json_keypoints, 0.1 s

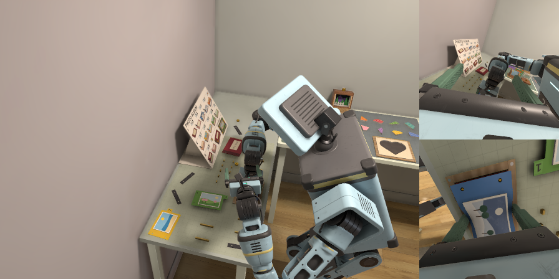R 367 -142 30, 0 -1 -100, 99 -13 0, 95. L 411 57 340, 14 -99 -7, -98 -15 12, 110. Base. Camera 418 1006 1222, 10 -78 -61, -99 -13 0
{"right": {"points": [367.4, -140.4, 149.9, 310.1, -134.3, 29.9, 424.0, -149.4, 29.8]}, "left": {"points": [394.1, 175.9, 348.2, 347.1, 47.8, 347.3, 474.7, 67.0, 331.8]}, "base": [0.0, 0.0, 0.000]}

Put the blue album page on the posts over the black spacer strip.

{"right": {"points": [367.3, -140.5, 146.4, 310.3, -134.2, 26.5, 423.8, -149.4, 26.4]}, "left": {"points": [394.0, 175.8, 348.2, 346.9, 47.7, 347.3, 474.6, 66.9, 331.8]}}
